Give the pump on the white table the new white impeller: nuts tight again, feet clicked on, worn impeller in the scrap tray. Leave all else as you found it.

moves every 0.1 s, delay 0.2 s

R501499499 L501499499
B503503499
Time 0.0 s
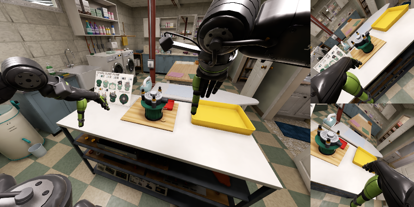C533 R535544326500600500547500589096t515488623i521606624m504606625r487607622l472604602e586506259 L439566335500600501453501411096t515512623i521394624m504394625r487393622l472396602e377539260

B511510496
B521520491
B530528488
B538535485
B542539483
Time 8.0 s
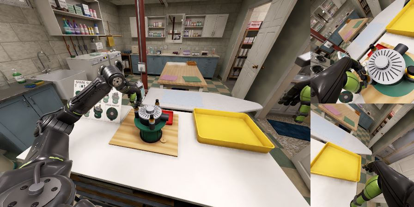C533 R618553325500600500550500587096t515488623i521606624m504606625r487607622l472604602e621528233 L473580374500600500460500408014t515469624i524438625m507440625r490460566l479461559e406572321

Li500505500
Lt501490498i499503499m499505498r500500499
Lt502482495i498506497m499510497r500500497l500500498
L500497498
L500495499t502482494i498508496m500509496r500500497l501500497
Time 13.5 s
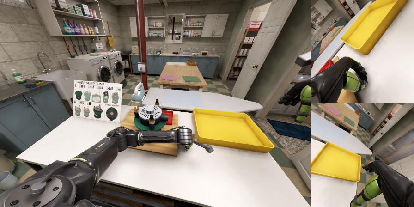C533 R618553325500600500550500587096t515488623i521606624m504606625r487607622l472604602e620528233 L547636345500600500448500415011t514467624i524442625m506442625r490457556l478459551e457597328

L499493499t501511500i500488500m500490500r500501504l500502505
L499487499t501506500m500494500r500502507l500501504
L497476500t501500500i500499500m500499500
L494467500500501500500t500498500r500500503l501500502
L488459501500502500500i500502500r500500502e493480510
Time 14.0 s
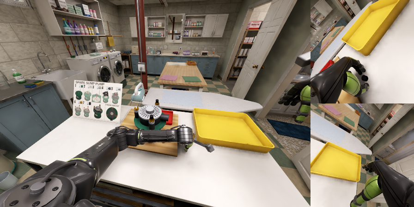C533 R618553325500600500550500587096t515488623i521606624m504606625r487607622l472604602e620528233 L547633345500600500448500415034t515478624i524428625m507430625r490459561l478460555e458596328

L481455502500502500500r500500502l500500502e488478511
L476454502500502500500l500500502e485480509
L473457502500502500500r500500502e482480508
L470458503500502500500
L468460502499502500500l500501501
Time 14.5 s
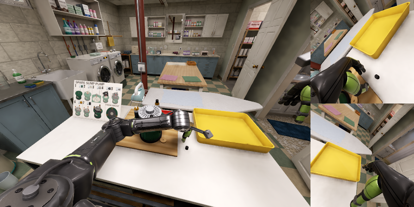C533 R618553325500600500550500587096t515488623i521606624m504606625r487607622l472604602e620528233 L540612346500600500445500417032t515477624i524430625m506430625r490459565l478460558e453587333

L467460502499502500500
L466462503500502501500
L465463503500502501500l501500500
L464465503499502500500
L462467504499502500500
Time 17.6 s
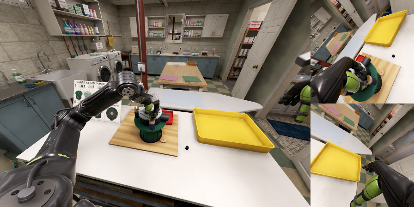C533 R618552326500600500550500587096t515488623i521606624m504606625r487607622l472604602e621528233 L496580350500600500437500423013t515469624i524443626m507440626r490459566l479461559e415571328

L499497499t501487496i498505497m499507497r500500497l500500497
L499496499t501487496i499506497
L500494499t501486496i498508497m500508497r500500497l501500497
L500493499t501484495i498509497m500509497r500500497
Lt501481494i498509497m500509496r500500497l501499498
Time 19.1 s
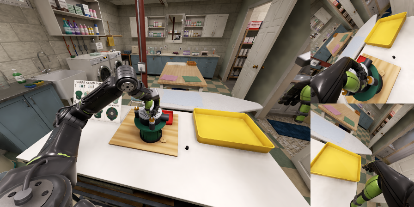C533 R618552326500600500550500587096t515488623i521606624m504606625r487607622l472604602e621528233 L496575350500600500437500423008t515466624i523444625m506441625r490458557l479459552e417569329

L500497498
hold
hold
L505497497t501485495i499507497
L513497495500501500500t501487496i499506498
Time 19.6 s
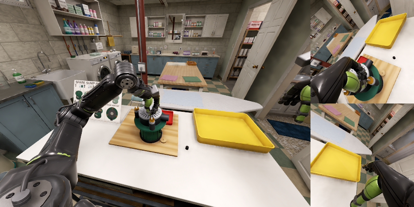C533 R618552326500600500550500587096t515488623i521606624m504606625r487607622l472604602e621528233 L496573350500600500437500423008t515466624i523444625m506441625r490457556l478458551e418568330

L524502492501503500500t501488496i499505498m500507497
L533510489501504500500t501489496e526504510
L537522487500504500500t501490497i499504498m499506497e526510508
L535533487500504500500i499504499e523517504
L530541488500505500500t501490497
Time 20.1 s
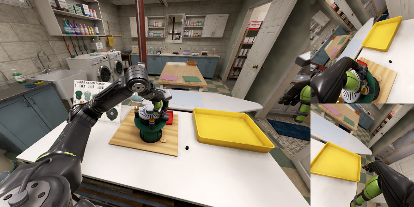C533 R618552326500600500550500587096t515488623i521606624m504606625r487607622l472604602e621528233 L508576346500600500433500426009t515467624i524444625m507441625r490457556l478458551e426569333

L525545490500505499500t501489497
L519549492500505499500t501488496i499506498m500507497
L515550494500505499500t502486496m500508497
L511551495501505500500
L507551496501505500500
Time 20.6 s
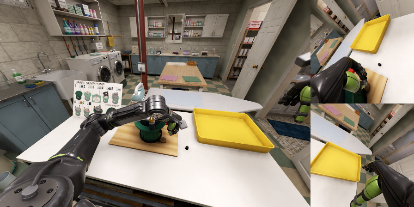C533 R618553325500600500550500587096t515488623i521606624m504606625r487607622l472604602e621528233 L523601341500600500427500432008t515466624i524444625m505441625r490457556l478458551e435581333

L504547497500505499500t501487496
L501541499500504499500
L499531499
L499521499t501490497i498505498m500507497
L499514499t501492497i498504498m500506497
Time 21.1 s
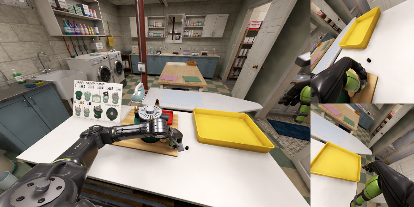C533 R618553325500600500550500587096t515488623i521606624m504606625r487607622l472604602e621528233 L526627340500600500422500438008t515466624i524444625m506441625r490457556l478458551e432594327

L499509500
L499504500
Lm500505498
Lt501490498
Lt501488497m500506497
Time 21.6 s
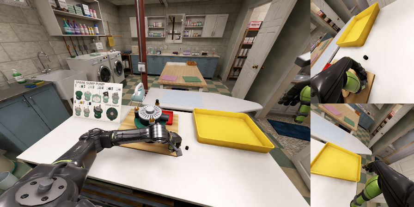C533 R618553326500600500550500587096t515488623i521606624m504606625r487607622l472604602e621528233 L526633341500600500422500438009t515467624i523444625m506442625r490457556l478458551e431597325

Lt501486496i499506498m500507496
L500502499
L500503499
Lm500507497
hold
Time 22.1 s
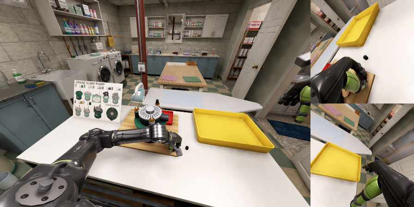C533 R618553326500600500550500587096t515488623i521606624m504606625r487607622l472604602e621528233 L527633341500600500422500438008t514467624i523445625m506442624r490457556l478458551e431597325

hold
L499501500t501493498i500503499m500504498
L499499500t500499500i500499500m500501500e499497502
Lt500502500i500498500m500498500
Lt500504500i500496500m500496500
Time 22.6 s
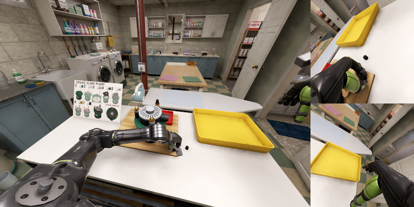C533 R618553326500600500550500587096t515488623i521606624m504606625r487607622l472604602e621528233 L527633341500600500422500438009t515467624i524444625m506441624r490457556l478458551e431597325

Lt500510500i500488500m500491500r500501502l500501501
L499498498t500511500i500486500m500490500r500503503l501502505
L499493499t500510500m500493500r500502506l500501504
L500486499t500502500i500496500m501498500r500501504l501502504
L500474500t500498501i500501501l501501504
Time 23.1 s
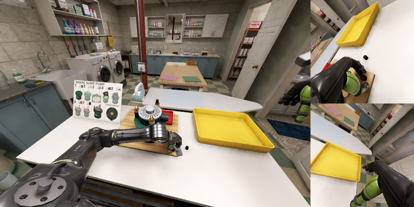C533 R618553326500600500550500587096t515488623i521606624m504606625r487607622l472604602e621528233 L526632340500600500422500438031t515477624i524431625m506431625r490460558l478460553e431596325

L499462500r500500502l501500504
L499452501500497500500t500498500r500500502
L498448503500493500500r500500502l500500502
L496447507500492500500r500500502
L494448512500492500500r500500502e510472513
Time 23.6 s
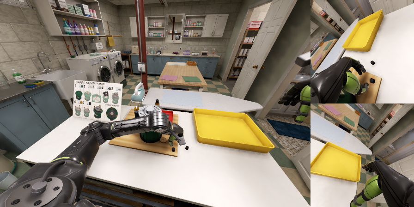C533 R618553326500600500550500587096t515488623i521606624m504606625r487607622l472604602e621528233 L526614341500600500424500435031t515477624i524430626m507430625r490460563l479461559e433590329

L491450517500492500500r500500502e508472511
L488452522500492501500e505474509
L485457528500492501500
L483461533500492500500
L481467537500493500500
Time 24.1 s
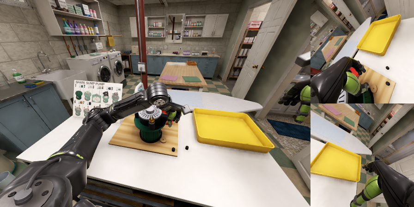C533 R618553325500600500550500587096t515488623i521606624m504606625r487607622l472604602e621528233 L522586350500600500434500424031t515476624i524430626m507430625r490460566l479461560e438576335

L479473540501495500500
L478479543
L477485544
L478492541500499500500
L481498535
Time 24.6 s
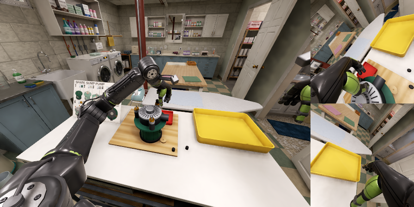C533 R618552325500600500550500587096t515488623i521606624m504606625r487607622l472604602e621528233 L511572372500600500441500419031t515476624i524430626m507430625r490460566l479461560e435567336

L487502524
L493505513
L497503505
L499500500501500500500
hold
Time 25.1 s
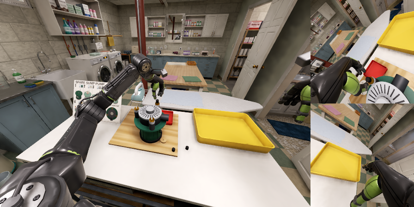C533 R618552325500600500550500587096t515488623i521606624m504606625r487607622l472604602e621528232 L503572387500600499442500419031t515476624i524430626m507430625r490460566l479461560e434565336

hold
hold
L500503498
L500507498
L500512498
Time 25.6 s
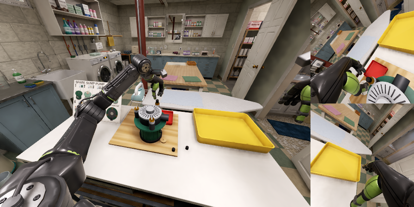C533 R618552325500600500550500587096t515488623i521606624m504606625r487607622l472604602e621528233 L503573387500600500442500419031t515476624i524430626m507430625r490460566l479461560e433565336

L500515498t500496500i500507499m500504500
L499513498
L499509498t500496500m500504500
L500504498t500496500i500504500m500504500
Lt500496500i500503500m500504500
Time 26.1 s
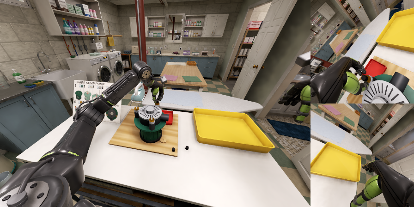C533 R618552325500600500550500587096t515488623i521606624m504606625r487607622l472604602e621528233 L503579386500600500442500419023t515473624i524437625m507434625r490460566l479461560e431569335

Lt500496500i500504500m500504500
Lt500496500i500504500m500504500
Lt500496500i500504500m500504500
Lt500501500i500504500m500499500
Lt500499500i499500500m500501500
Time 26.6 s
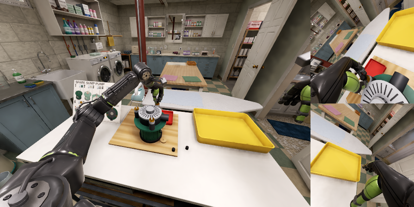C533 R618552325500600500550500587096t515488623i521606624m504606625r487607622l472604602e621528233 L504580386500600500442500419013t515468624i524441625m507439625r490460566l479461560e431570334

Lt501489497i499504499m499505498r500500499l500500499
Lt502480493i498507497m499509496r500500497l501500497
Lt501484495m499508497
L499497499t501483494i498507497m500508497r500500497l501499497
L499495500r500500497l501499497
L500494500
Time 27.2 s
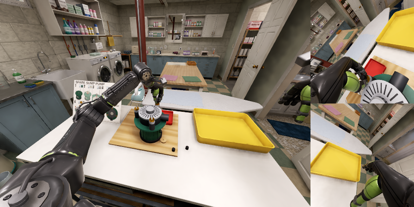C533 R618552325500600500550500587096t515488623i521606624m504606625r487607622l472604602e621528233 L504580386500600500442500419009t515466624i523443625m506441625r490460563l479461557e431570334

L500493499t501481493i499509497m499509496r500500497l500500498
L499493499t502478491i499510496m499510495l500500498
L499497499r500499497l500500498
L500498499t502478492i498511496m500512495l500499498
L500498499m500512494
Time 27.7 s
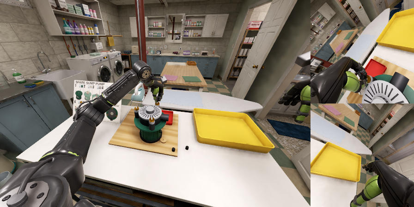C533 R618552325500600500550500587096t515488623i521606624m504606625r487607622l472604602e621528233 L503579386500600500442500419007t515465624i524444625m506441625r490460559l479460553e431569335

L500498499t502477491i497512495r500499499l500499499
L500497499m499513494l500499499
L500494499r499499499
L499490498
L499488498
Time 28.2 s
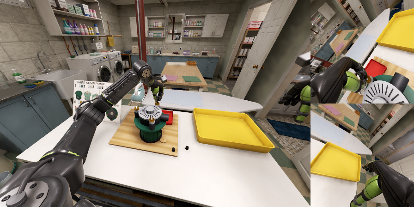C533 R618552325500600500550500587096t515488623i521606624m504606625r487607622l472604602e621528233 L504578386500600500442500419007t515465624i524444625m506441625r490459557l478459551e432569335

L500489499r500498499
L500493499
hold
hold
hold
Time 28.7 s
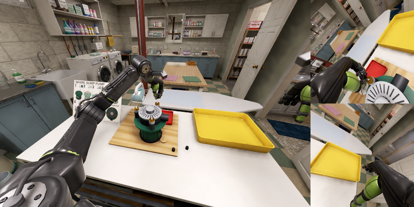C533 R618552325500600500550500587096t515488623i521606624m504606625r487607622l472604602e621528233 L503573386500600500442500419007t515465624i524444625m505441625r490457556l478458551e433566336

L494497497t502479492i497510496m501511495
L488495494500499500500t502481493i497509496m501510495
L477491489500498500500t502483494i498509497m500510496
L466489485500498500500t502484494i498508497m499509496e472494491
L457490482499497500500t502484495
L452494480499497500500t502485495i498508497
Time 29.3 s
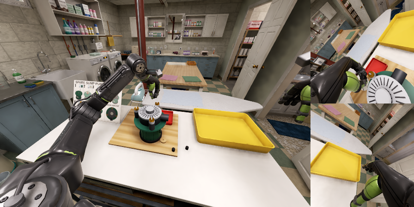C533 R618553325500600500550500587096t515488623i521606624m504606625r487607622l472604602e621528232 L496571383500600501443500418008t514465624i524444625m506440625r490457556l478458551e428566334

L450501479499497500500
L451507480499496500500t502485495
L453515481499496500500t502486495
L455522481500497500500
L460529482500497500500
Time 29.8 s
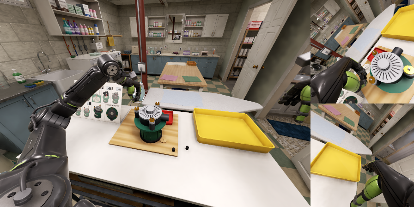C533 R618552325500600500550500587096t515488623i521606624m504606625r487607622l472604602e621528233 L470572373500600500449500414008t514465624i524444625m506441625r490457556l478458551e405565322

L464535483499496500500
L469540485499496500500
L473543487500496499500
L478546490500496499500
L482548492500497500500
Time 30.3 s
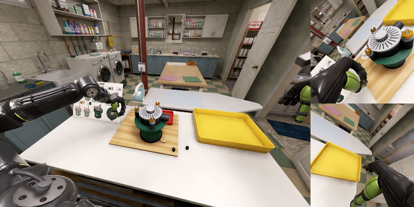C533 R618552326500600500550500587096t515488623i521606624m504606625r487607622l472604602e621528233 L450591365499600500455500411008t515465624i523444625m506441625r490457556l478458551e383550295

L486550493500497500500
L489549494501496500500i499507497m500508496
L493545495501497500500
L497540496500498500500
L499530498m500508497
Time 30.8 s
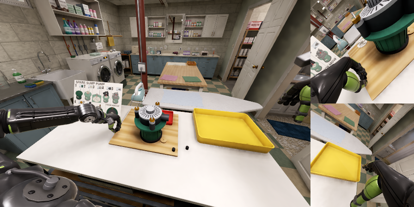C533 R618553326500600500550500587096t515488623i521606624m504606625r487607622l472604602e621528233 L442619362500600500461500408008t515466624i524444625m506441625r490457556l478458551e381543288

L500520499
L500513499
L500509498
hold
hold
